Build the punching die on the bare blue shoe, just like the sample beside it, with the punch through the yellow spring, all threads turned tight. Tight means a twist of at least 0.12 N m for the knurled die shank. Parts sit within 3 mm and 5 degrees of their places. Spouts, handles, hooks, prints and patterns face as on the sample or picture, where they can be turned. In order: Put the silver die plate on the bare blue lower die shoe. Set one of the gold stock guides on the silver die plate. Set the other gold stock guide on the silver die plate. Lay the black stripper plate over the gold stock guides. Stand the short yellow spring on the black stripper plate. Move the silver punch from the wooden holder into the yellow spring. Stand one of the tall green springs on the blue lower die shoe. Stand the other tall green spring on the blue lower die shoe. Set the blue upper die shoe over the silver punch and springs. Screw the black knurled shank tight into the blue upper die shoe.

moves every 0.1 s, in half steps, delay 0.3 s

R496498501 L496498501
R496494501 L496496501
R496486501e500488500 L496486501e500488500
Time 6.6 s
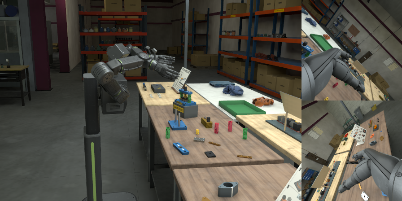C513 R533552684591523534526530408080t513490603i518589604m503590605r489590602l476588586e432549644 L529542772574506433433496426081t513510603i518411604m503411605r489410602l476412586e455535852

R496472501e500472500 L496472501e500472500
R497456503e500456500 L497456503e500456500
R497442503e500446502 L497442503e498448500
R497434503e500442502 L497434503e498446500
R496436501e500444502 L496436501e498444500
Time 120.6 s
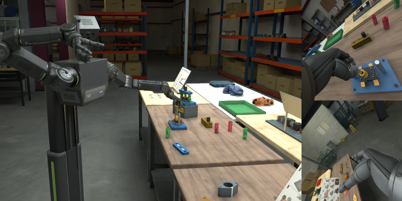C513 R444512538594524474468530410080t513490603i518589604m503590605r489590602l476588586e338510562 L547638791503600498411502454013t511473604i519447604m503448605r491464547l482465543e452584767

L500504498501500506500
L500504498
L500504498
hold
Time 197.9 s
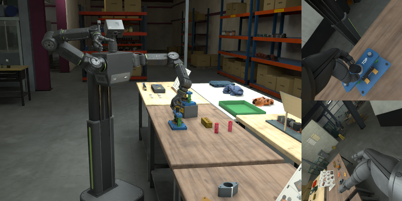C513 R435512674584524451445530422080t513490603i518589604m503590605r489590602l476588586e340510726 L547637791522598500598478501033t513483604i520438605m505438605r492466552l482466547e540550846

L502498500498362500500l500500501
Re502496500 L502498500496362501500e475508563
L500498500496362501500r500500501
L500498500496360501500
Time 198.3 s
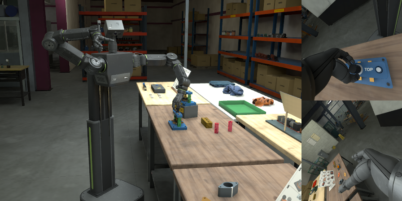C513 R435512674584524451445530422080t513490603i518589604m503590605r489590602l476588586e340511726 L547637791515598516566478571033t513483604i520438605m506438605r492466554l482467549e538553858

L502498500498360500500
L502498500498362500500
L502498500498360498500
L502498502498360498500
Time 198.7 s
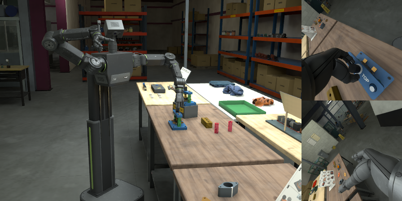C513 R435512674584524450445530422080t513490603i518589604m503590605r489590602l476588586e340510726 L547637791499598521495478598033t513483604i520438605m506438605r492466555l482467550e534553867

L502498502497360497500
L503498503498360498500e517514459
L501498504498360498500
L499498504500360500500e525502431
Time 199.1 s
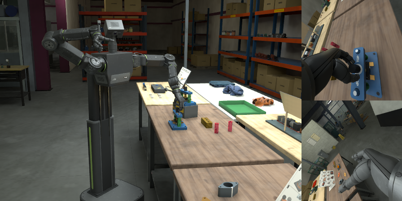C513 R435512674584524451445530422080t513490603i518589604m503590605r489590602l476588586e340510726 L547637791484598514426479564033t513483604i520438605m506438605r492466555l482467550e533556868

L497500505500360500500e529482418
Re502500500 L497500505502360500500e530458403
Re502500500 L497498507502360500500e524444398
L497496507502366500500e516448408
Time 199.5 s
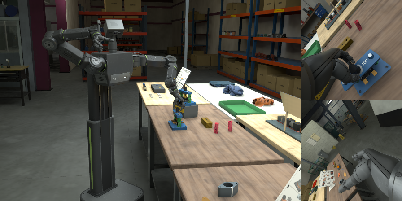C513 R435512674584523450445530422080t513490603i518589604m503590605r489590602l476588586e340510726 L548637791479598496403479491033t513483604i520438605m506438605r492466555l482467550e536558861

L497496507502404500500
L497496505502448502500
L497498505502482502500
hold
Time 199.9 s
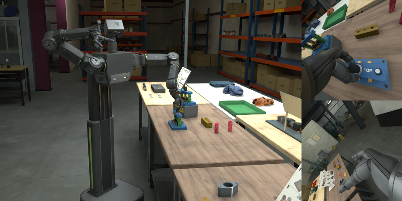C513 R435512673584524450445530422080t513490603i518589604m503590605r489590602l476588586e340510726 L548637791488598482438478425033t513483604i520438605m506438605r492466555l482467550e540551846

hold
hold
hold
L498500500500502502500t500498500i500502500m500502500e500490492
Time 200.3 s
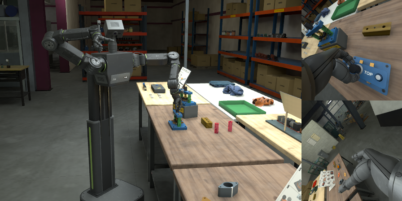C513 R435512674584523450445530422080t513490603i518589604m503590605r489590602l476588586e340510726 L548637791490598481449479416033t513483604i520438605m506438605r492466555l482467550e541549842

Lt500496500i500504500m500505500e501484485
L500500500500506502500i500504500
L500498502500516500500t500496500i500504500m500505500e500484490
L502500500500554500500t500497500i500504500m500505500
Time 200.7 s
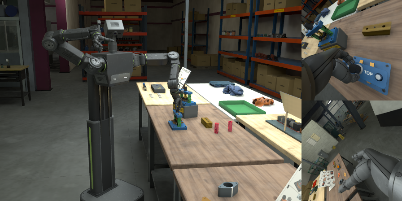C513 R435512674584524451445530422080t513490603i518589604m503590605r489590602l476588586e340510726 L547637791489598482449479417031t513483604i520439605m506439605r492466555l482467550e541549842

L502498500500594500500t500497500i500505500m499500500
L502500498500626500500t500501500i500501500m500501500
L499500496500638500500t500493499i500503499m500504499r500500499e488520576
L497500497500640500500t501485496i499506498m500508497r500500497l500500498e482544600
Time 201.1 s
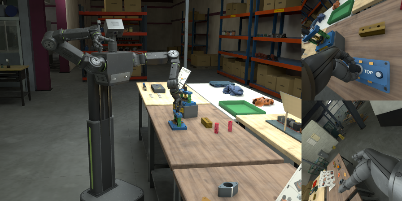C513 R435512674584523451445530422080t513490603i518589604m503590605r489590602l476588586e340510725 L548637791486598484436479426023t513479604i520443605m505444605r492466555l482467550e541546841

Re502502502 L497498497498640500500t502480494i499510497m500510496e472560611
L498498498498640500500t502482494m500511496l501500498e467552600
L498498498498640498500t502482494i499511497m500512495r500500498l501499498
L496498499498640498500i498510497r500500498
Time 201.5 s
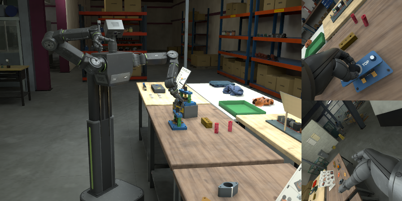C513 R435512674584524451445530422080t513490603i518589604m503590605r489590602l476588586e340510726 L548637791478598499403478494020t513477604i520444605m505443605r492466554l482467549e539548852

L496498499498640500500t502481494r500500498l500500498e484500536
L496498499498640500500r500500498l500500498
L496498499498640500500e497506505
L496498499498640500500m499512496r500500498l500500498
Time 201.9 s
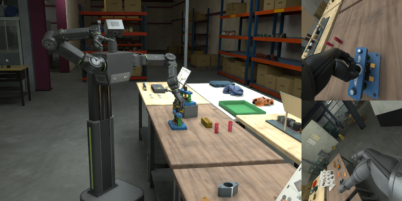C513 R435512674584523450445530422080t513490603i518589604m503590605r489590602l476588586e340510726 L547637791484598515429478567020t513477604i520445605m506444605r492466551l483466547e535554866

L496498501498640500500
L496498501498640500500
L494498501498640502500r500499499l500499499
L494498501498642502500e522508442
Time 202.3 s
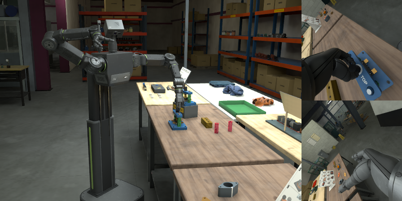C513 R435512674584524451445530422080t513490603i518589604m503590605r489590602l476588586e340510726 L547637791500598522500478598020t514477604i519445605m505444605r492466549l482466544e534554868

L495498503498642502500
L495498503500642502500t499480493r499499499l500499499e521502430
L495498503500642502500e519498428
L497498503502642500500e517490429
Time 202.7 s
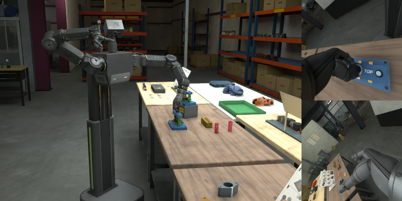C513 R435512674584524451445530422080t513490603i518589604m503590605r489590602l476588586e340510726 L547637791515598514571479567019t514477604i519445605m505445605r492465548l482466543e536556861

L499498504502642500500e516480425
L499498504502642500500e514466425
L501498504502642500500e508464435
L500498502502642500500e505462439
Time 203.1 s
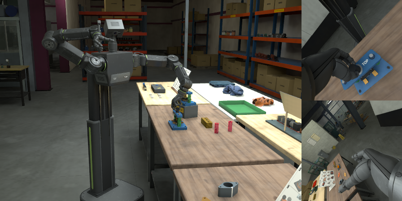C513 R435512674584523450445530422080t513490603i518589604m503590605r489590602l476588586e340510726 L547637791521598498598479494019t514477604i519445605m505445605r491465547l482465543e539556850

L500498502502634500500e502462452
L500498502502596500500
hold
L498498500
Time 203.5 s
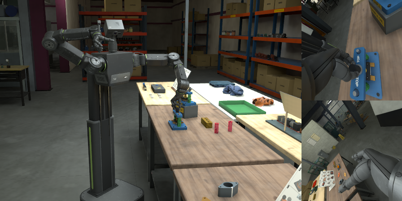C513 R435512674584524450445530422080t513490603i518589604m503590605r489590602l476588586e340510726 L548637791513598483563479425019t514477604i519445605m505445606r491465547l482465542e541551840

Lt498481493i499509497r500499500
hold
hold
Lt499490498i500504499m500506498
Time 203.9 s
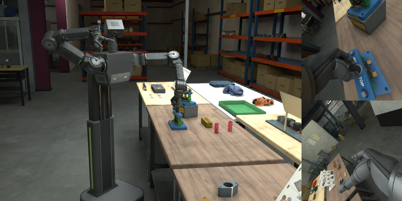C513 R435512674584524450445530422080t513490603i518589604m503590605r489590602l476588586e340510726 L548638791507598481536480409019t514477604i519445605m505445606r491465547l482465542e541547836

L496498499500498498500t501500500i499500500m500501500r500501500
L496498499500490498500t501501500i500499500m500499500
L496498501500476498500t500501500i500498500m500498500
L496498499500438498500t499502500i500498500m500497500e500504508
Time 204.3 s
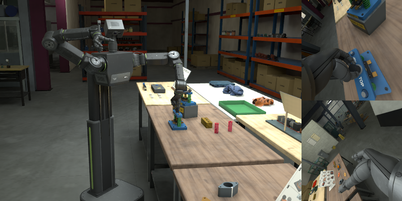C513 R435512674584524450445530422080t513490603i518589604m503590605r489590602l476588586e340510726 L548638791507598481536480409020t513478604i520445605m505445606r491464547l482465542e541547836

L494496499500402498500t499503500i500498500m500497500
L494498499500374498500t499504500i500496500m500495500r500500502l500502502
L496498499500364500500i500496500r500501503l500502504e497508540
L498500498500362500500i500497500r500502504
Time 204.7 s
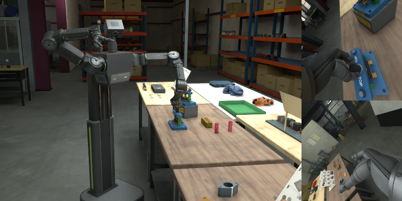C513 R435512674584524450445530422080t513490603i518589604m503590605r489590602l476588586e340510726 L547637791511598482553479418025t514480604i520442605m505442606r492465547l482465542e541548837

L500498498498362500500i500499500r500501505
Re502498500 L500498498498362500500m500500499l501500504e488524574
L498498498498362500500r500499503
L500498500498362500500t499500500r500500502
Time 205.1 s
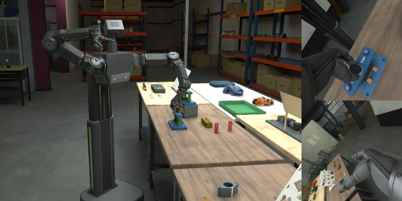C513 R435512674584524451445530422080t513490603i518589604m503590605r489590602l476588586e340510726 L547637791521598496595478479033t513483604i520438605m505438606r492466551l481467546e541549842

L500498500498362500500l500500501
L502500498498362500500r500500501e476506567
L502500498498362498500e475508561
L502498498498362498500
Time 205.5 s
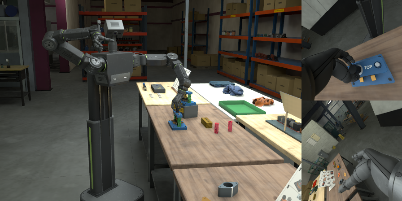C513 R435512674584524451445530422080t513490603i518589604m503590605r489590602l476588586e340510726 L547637791518598512581478555033t513483604i520438605m505438605r492466555l482467549e539552854

L502496500498362498500
L500498500496362501500
L500498500496360499500
L502498502496360499500
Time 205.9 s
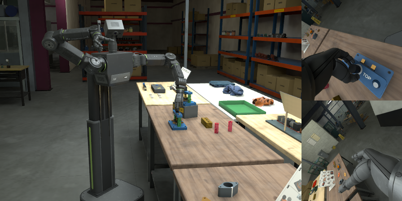C513 R435512674584524450445530422080t513490603i518589604m503590605r489590602l476588586e340510726 L547637791504597522516478596033t512483604i520438605m505438605r492466555l482467550e535553865

L504498501498360498500
L504498501498360498500
L500498502498360498500e517518457
L501498504500360498500e523508446
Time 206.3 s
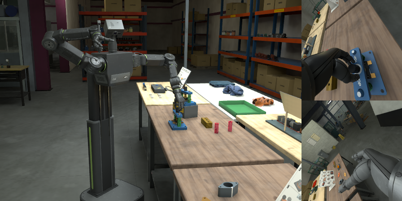C513 R435512674584524450445530422080t513490603i518589604m503590605r489590602l476588586e340510726 L547637791488598518442479579033t512483604i520438605m505438605r492466555l482467550e533555869

L499498504500360498500e525502431
L497500507502360500500e529482418
L497500505502360500500e530462403
Re500502498 L497498507502360500500e524448398
